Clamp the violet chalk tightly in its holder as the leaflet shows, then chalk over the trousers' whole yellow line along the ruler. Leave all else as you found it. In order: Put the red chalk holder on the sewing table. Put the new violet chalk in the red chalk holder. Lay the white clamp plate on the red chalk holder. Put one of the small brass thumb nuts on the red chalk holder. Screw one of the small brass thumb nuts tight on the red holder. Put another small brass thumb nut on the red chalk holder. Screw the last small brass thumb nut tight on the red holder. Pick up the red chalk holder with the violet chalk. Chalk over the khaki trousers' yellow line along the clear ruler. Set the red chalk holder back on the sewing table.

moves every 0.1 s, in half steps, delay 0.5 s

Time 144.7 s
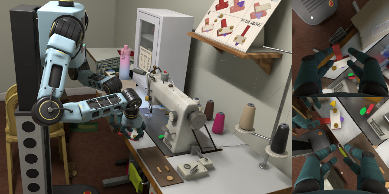C522 R499658525509591541597500477017t519484631i519517631m481516631r481484631e427608466 L486669563513598512529485594034t519525631i519475631m481474631r481525631e427620612

hold
L500502504
L500506504
L500516504
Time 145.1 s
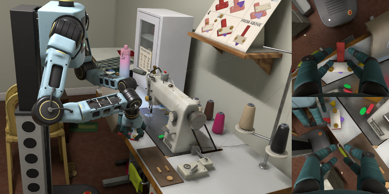C522 R499658525509591541597500477017t519484631i519517631m481516631r481484631e427608465 L488672562500600500516500599034t519525631i519475631m481474631r481525631e431620613

L498526502
L498532502
L498532502
L498522502
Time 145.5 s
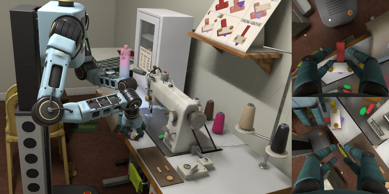C522 R499658525509591541597500477017t519484631i519517631m481516631r481484631e427608465 L488672562500600500516500599034t519525631i519475631m481474631r481525631e431620614

hold
hold
hold
Lt500489500i500511500m500511500r500489500
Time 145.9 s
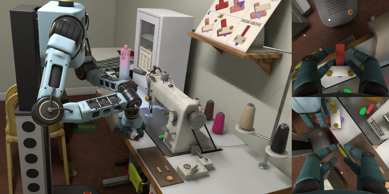C522 R499658525509591541597500477017t519484631i519517631m481516631r481484631e427608465 L489678563500600500516500599034t519525631i519475631m481474631r481525631e431620614

Lt500493498i500510497m500510497r500490497
Lt500484494i500524491m500525491r500476491
Lt500476488i500535481m500535481r500465481
L498488502t500475488i500535480m500536480r500464480
L498466502500502500500m500535480r500465480
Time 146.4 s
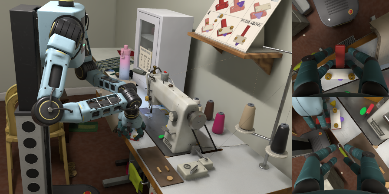C522 R499658525509591541597500477017t519484631i519517631m481516631r481484631e427608465 L489679563500600500516500599034t519525631i519475631m481475631r481525631e431620614

L491442507509510493500
L480422521524526480500t500477489i500535480
L469416536542544469500
L462420549559560464500
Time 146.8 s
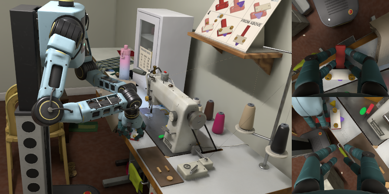C522 R499658525509591541597500477017t519484631i519517631m481516631r481484631e427608465 L489679563500600500516500599017t519517629i519483630m481483630r481517630e431620614

L459432561573572463500
L463446567579578466500e512498553
R495502512504498498500 L467458574582578470500e483502547
R488506529512494499500 L473466574586578476500e464504548
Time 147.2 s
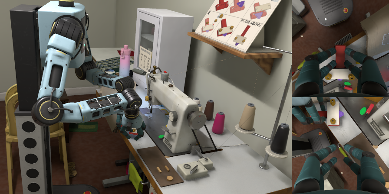C522 R499658525509591541597500477017t519484631i519517631m481516631r481484631e427608465 L487669565507599508525491596017t519517629i519483630m481483630r481517630e431620616

R478512557522490496500 L478472577590578480500e456502555
R470520588536484495500 L486478577591576485500e447500566
R466526614545482493500 L494482580593574489500e432494575
R465528628547480493500 L498486578595574491500e420488580
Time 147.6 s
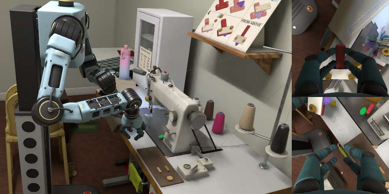C522 R499658525509591541597500477017t519484631i519517631m481516631r481484631e427608465 L482657576538585537554447566017t519517629i519483630m481483630r481517630e433620625

R468526634542482495500 L502490576597572493500e435476590
R474524632534486494500 L507494573599570493500e469464600
R483522629524490496500 L513498571599570493500
R493520626514494497500 L519502570599568493500
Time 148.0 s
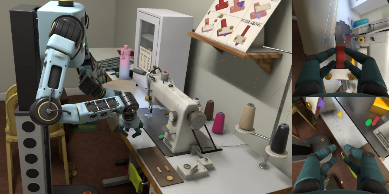C522 R494662539507581558599501486017t519484631i519517631m481516631r481484631e424611470 L479652591570552549562422494017t519517629i519483630m481483630r481516630e423621638

R499518624 L525506566597564493500
R503514623504498500500 L534512559595560493500
R502512610 L535514547583552492500
R501510590 L532514534563540493500
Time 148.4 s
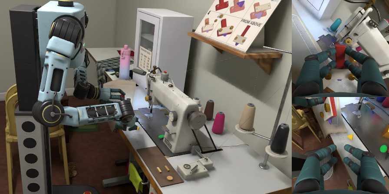C522 R490666562503567574600500495017t519484631i519517631m481516631r481484631e424616481 L481650603590523536543443429017t519517629i519483630m481483630r481516630e416615654

R501506562 L523510520540526495500
R500502532 L511504509520514497500
hold
hold
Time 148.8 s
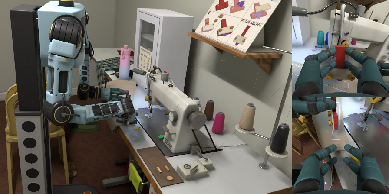C522 R490669583502564577600501497017t519484631i519517631m481516631r481484631e429621494 L487651613599506508509492401017t519517629i519483630m481483630r481516630e419605670

hold
hold
hold
hold
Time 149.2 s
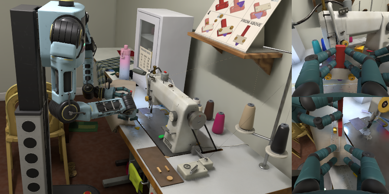C522 R491670591502564577600500497017t519484631i519517631m481516631r481484631e432622500 L490653615600503497497510401017t519517629i519483630m481483630r481517630e421601673

R498500498 L498498496
R498500496 L498498494
hold
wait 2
R500510506 L501506482
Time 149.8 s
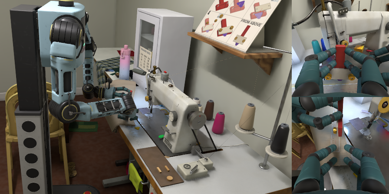C522 R491670591502564577600500497017t519484631i519517631m481516631r481484631e431622500 L490653615600503497497510401017t519517629i519483630m481483630r481517630e421601673

R499518512 L503514464
R499524510 L505520452
R500526504 L503524454
R500524500 L502524468
R498522498 L499522484t500478490i500535479m500535479
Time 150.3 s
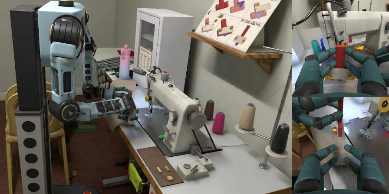C522 R491670590502564577600500497017t519484631i519517631m481516631r481484631e432622500 L490653615600503497497510401017t519517629i519483630m481483630r481516630e421602672

L498514494
R498512498 L498508498
hold
hold
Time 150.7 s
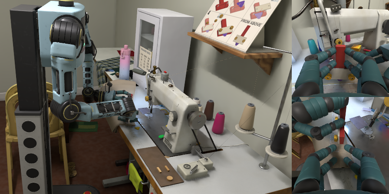C522 R491674592502564577600501497017t519484631i519517631m481516631r481484631e433622502 L491656607600503497497510401017t519517629i519483630m481483630r481517630e423607666

hold
L497500508
Rr500500502 L495500520
Rt500501500 L496500534
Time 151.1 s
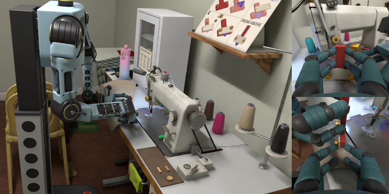C522 R491675592502564577600500497017t519484631i519517631m481516631r481484630e433622502 L491659606600503497497510401017t519517629i519483630m481483630r481516630e423608665

L499500544
Rr500499501 L500500550e502476528
Rm500501501 L502500552
L502500552
L502500552
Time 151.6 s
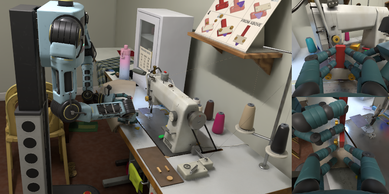C522 R491675592502564577600500497017t519484631i519517631m481516631r481484630e433622502 L490659607600503497497510401017t519517629i519483630m481483630r481517630e422608666

L502500552
L502500550
L502500552
Rr500498501 L502500552
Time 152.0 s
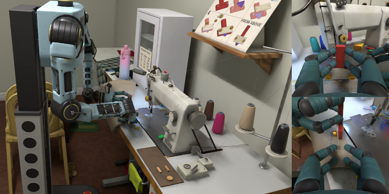C522 R491675592502564577600501497016t519484631i519517631m481516631r481485631e433622502 L490659617600503497497510401017t519517629i519483630m481483630r481517630e422603671

L502500552
L502502552
L502502552
L502502548
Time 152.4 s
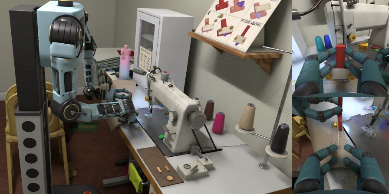C522 R491675592502564577600501497016t519484631i519517631m481516631r481484631e433622502 L490659624600503497497510401017t519517629i519483630m481483630r481517630e421600674

L503502546
Rm500502501 L503500540
L502490530
L501478516
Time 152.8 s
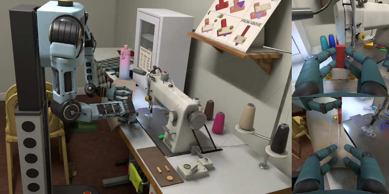C522 R491675592502564577600501497016t519484631i519517631m481516631r481484631e433622502 L490659635600503497497510401017t519517629i519483630m481483630r481517630e420595679

L502466500
L505462490
L505472490
hold
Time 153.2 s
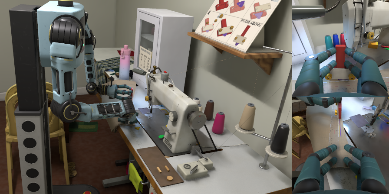C522 R491675592502564577600501497016t519484631i519517631m481516631r481484631e433622502 L491659643600503497497510401017t519517629i519483630m481483630r481517630e419592681

Rm500503501 L502496498502500500500
hold
hold
L500498498
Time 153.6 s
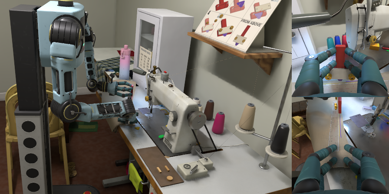C522 R491675592502564577600501497016t519484631i519517631m481516631r481484631e433622502 L491654643600503497497510401017t519517629i519483630m481483630r481517630e418589683

hold
hold
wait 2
L500502474
L498504446
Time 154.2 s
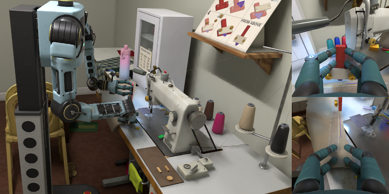C522 R491675592502564577600501497016t519484631i519517631m481516631r481484631e433622502 L491652643600503497497511401017t519517629i519483630m481483630r481517630e418588684

L497506408t500478491m500535478r500465478e516546469
L495506381e521560455
Rm500504501r500498502 L494508365
L494508363
L494514385
Rr500497501 L496518415
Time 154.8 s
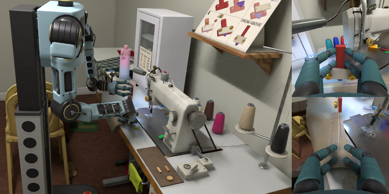C522 R491675592502564577600501497016t519484631i519517631m481516631r481484631e433622502 L491653637600503497497511401017t519517629i519483630m481483630r481517630e419592681

L497524454
L499524482
L500518506
L498510522
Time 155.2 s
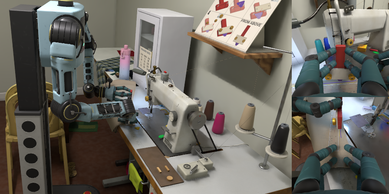C522 R491675592502564577600501497016t519484631i519517631m481516631r481484631e433622502 L490654618600503498497511401017t519517630i519483630m481483630r481517630e421601673

L499504536
L503502546
L502502550
L502502552
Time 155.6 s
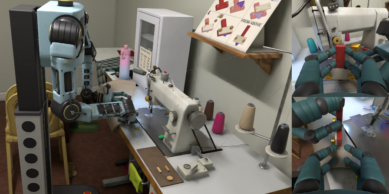C522 R491675592502564577600501497016t518484632i519517631m481516631r481484631e433622502 L489658607600503498497511401017t519517630i519483630m481483630r481517630e422608666

L502500554
L502500554
Rr500496502 L502500552
L502500552
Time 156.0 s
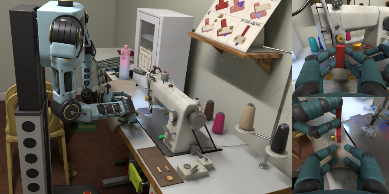C522 R491675592502564577600501497016t519484631i519517631m481516631r481484631e433622502 L489659612600503497497510401017t519517630i519483630m481483630r481517630e422605669

Rm500503502 L502502552
L502502552
L502502552e503478518
L502502552
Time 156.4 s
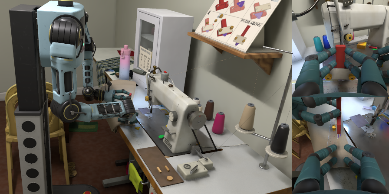C522 R491675592502564577600501497016t519484631i519517631m481516631r481484631e433622502 L489659621600503497497510401017t519517630i519483630m481483630r481517630e421601673

Rm500504501 L502502552
L502502552
L502502548
L503500542
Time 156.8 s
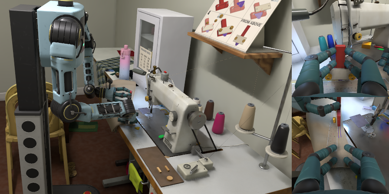C522 R491675592502564577600500497016t519484631i519517631m481516631r481484631e433622502 L490659631600503497497510401017t519517630i519483630m481483630r481517630e420596678

L502490528
Rm500504501 L501478516
L504466502
L505462492
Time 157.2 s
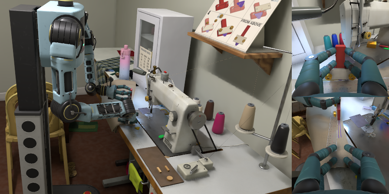C522 R491675592502564577600500497016t519484631i519517631m481516631r481484631e433622502 L490659641600503497497510401017t519517630i519483630m481483630r481517630e419592681

L505472490
Rr500496501
Rm500505501 L502494496
hold
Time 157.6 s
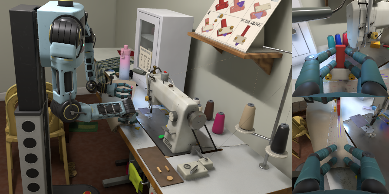C522 R491675592502564577600501497016t519484631i519517631m481516631r481484631e433622502 L490657646600504497497511401017t519517630i519483630m481483630r481517630e418589683

hold
hold
hold
Rr500496502
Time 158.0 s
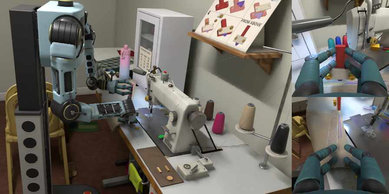C522 R491675592502564577600501497016t519484631i519517631m481516631r481484631e433622502 L490652645600504497497511401017t519517630i519483630m481483630r481517630e418587684

L502502500
hold
hold
L502500498
Rm500504502
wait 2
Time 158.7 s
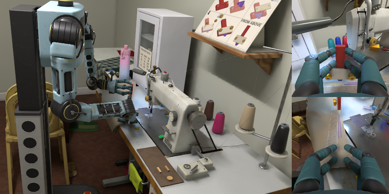C522 R491675592502564577600500497016t519484631i519517631m481516631r481484631e433622502 L490652645600503497497511401017t519517630i519483630m481483630r481517630e418587684

Rr500496502 L501508482
L500516468
L499524464
L498526472
L499526484
Rr500496502 L500524496
L501516508
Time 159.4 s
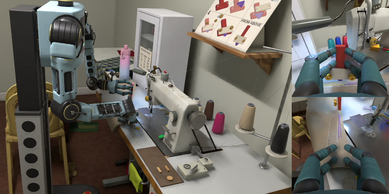C522 R491675592502564577600500497016t519484631i519517631m481516631r481484631e433622502 L491653643600503497497511401017t519517630i519483630m481483630r481517630e418589683

Rm500505501 L501508520
L502504532
L501502540
L503502544
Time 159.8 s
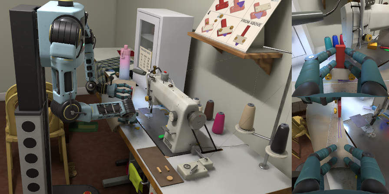C522 R491675592502564577600500497016t519484631i519517631m481516631r481484631e433622502 L490657639600503497497511401017t519517630i519483630m481483630r481517630e419593680

L502502548
L502502550
Rm500504501r500495502 L502502548
L502502548
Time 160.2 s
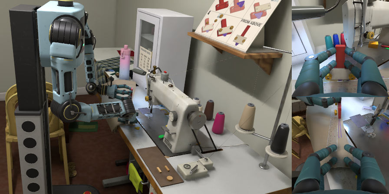C522 R491675592502564577600500497016t519484631i519517631m481516631r481484631e433622502 L490659642600503497497511401017t519517630i519483630m481483630r481517630e419593680

L502502548
L502502548
L502502548
L502502548
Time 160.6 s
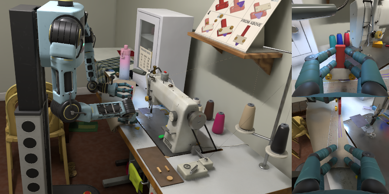C522 R491675592502564577600501497016t519484631i519517631m481517631r481484631e433622502 L491659651600503497497510401017t519517630i519483630m481483630r481517630e418589683

L502502548
L502502550
Rm500503502 L502502548
Rr500494502 L502502548
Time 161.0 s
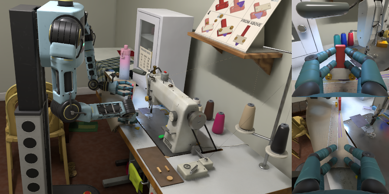C522 R491675592502564577600501497016t519484631i519517631m481516631r481484631e433622502 L491659659600503497497510401017t519517630i519483630m481484630r481517630e418587684

L503502544
Rm500503501 L503502540
L502500530
L501492520
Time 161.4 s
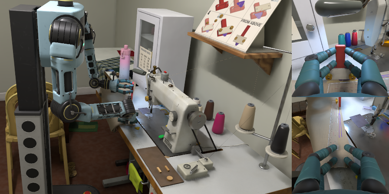C522 R491675592502564577600501497016t519484631i519517631m481517631r481484631e433622502 L491659667600503497497510401017t519517630i519483630m481484630r481517630e417585685

L501484508
Rm500504501 L501478484
L501476458e501482508
L501478436
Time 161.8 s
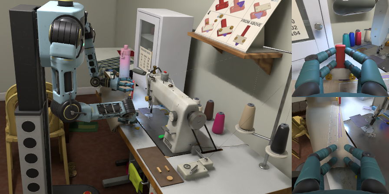C522 R491675592502564577600500497016t519484631i519517631m481516631r481484631e433622502 L492659674600503497497510401017t519517630i519483630m481484630r481517630e417584686

L501480426
Rr500495501 L501484432
Rm500504501 L500486446
L500492468
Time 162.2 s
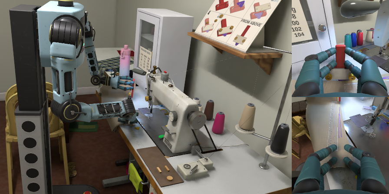C522 R491675592502564577600500497016t519484631i519517631m481516631r481484631e433622502 L492657675600503497497510401017t519517630i519483630m481484630r481517630e416582687

L501496484
Rr500496502
Rm500505501
hold
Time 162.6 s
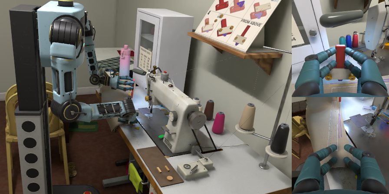C522 R491675592502564577600500497016t519484631i519517631m481516631r481484631e433622502 L492653663600504498497511401017t519517630i519483630m481484630r481517630e417581687

hold
hold
hold
L498502478
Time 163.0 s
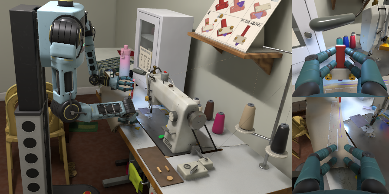C522 R491675592502564577600500497016t519484631i519517631m481516631r481484631e433622502 L492652660600503497497511401017t519517630i519483630m481484630r481517630e417581687

L495506454
L494510423
L493514409
L494518417
L495520437
Rm500504502 L496522466
L499522484
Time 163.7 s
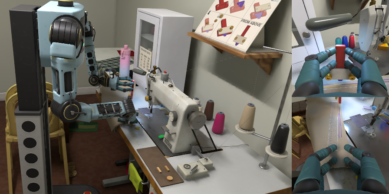C522 R491675592502564577600501497016t519484631i519517631m481516631r481484631e433622502 L491653656600503497497511401017t519517630i519483630m481484630r481517630e417584686

Rr500495503 L500516496
hold
hold
hold
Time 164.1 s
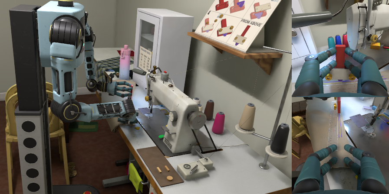C522 R491675592502564577600501497016t519484631i519517631m481516631r481484631e433622502 L490656643600503498497511401017t519517630i519483630m481484630r481517630e419591682

Rr500495502 L501502510
L501502520
L502502532
L501502540
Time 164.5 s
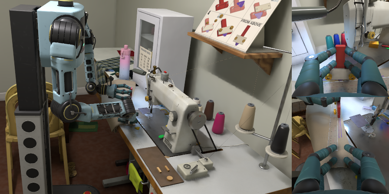C522 R491675592502564577600501497016t519484631i519517631m481516631r481484632e433622502 L490659642600503497497511401017t519517630i519483630m481484630r481517630e419592681

L501502544
L501502548
L501502548
Rm500503501r500495501 L501502548
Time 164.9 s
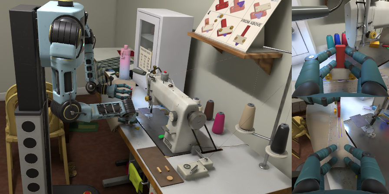C522 R491675592502564577600501497016t519484631i519517631m481516631r481484632e433622502 L490659645600503497497511401017t519517630i519483630m481484630r481517630e419591681

L501502548
L501500548
L501500546
L503502546m501534479r501464477
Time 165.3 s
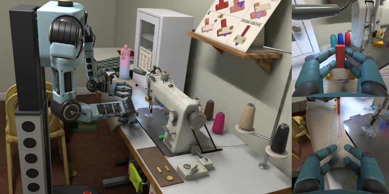C522 R491675592502564577600501497016t519484631i519517631m481516631r481484632e433622502 L490659652600503497497510401017t519517630i519483630m481484630r481517630e418589683

Rm500504501 L503502546
L501502546
L501500546
L501500548
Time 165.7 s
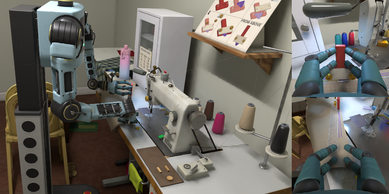C522 R491675592502564577600500497016t519484631i519517631m481516631r481484631e433622502 L490659659600503497497510401017t519517630i519483630m481484630r481517630e417587684

L501502546
Rm500504501 L499502544
L499502536e506494502
L500500528
